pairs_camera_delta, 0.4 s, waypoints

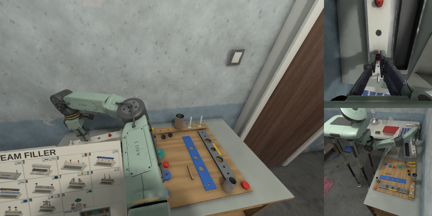R -440 163 640, 0 83 56, 32 53 -79, 9. Base. Head -9 34. Camera 1361, 0 -83 -55

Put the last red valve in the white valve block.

position x=+0 y=+8 z=+6 grip=-2 | base forward=+0 left=+0 turn_left=+0.0
